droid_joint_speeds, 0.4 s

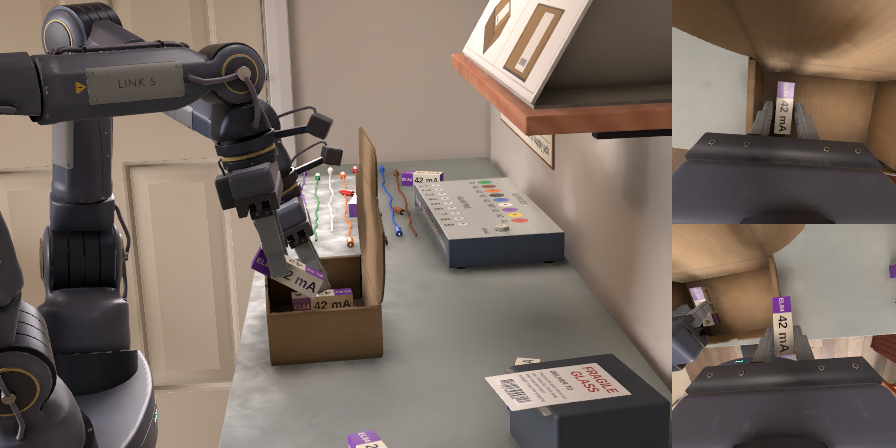R joints -19 1 7 100 -23 79 28, 385 -170 132, 19 0 -98, 0 -100 0, 25. L joints -72 27 -38 102 -18 53 49, 427 7 51, 37 3 -93, 7 -100 0, 32. Torso joints 289. Base. Camera 456 -1311 483, 0 97 -26, 100 -1 -5

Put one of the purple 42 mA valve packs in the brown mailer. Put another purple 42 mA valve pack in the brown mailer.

[-0.15, -0.25, 0.22, 0.66, -0.66, -0.96, 0.67, 0.79, -0.03, -0.44, 0.05, -0.24, 0.08, 0.81, -0.33, 0.45, 0.000, 0.000, 0.000, 0.000]
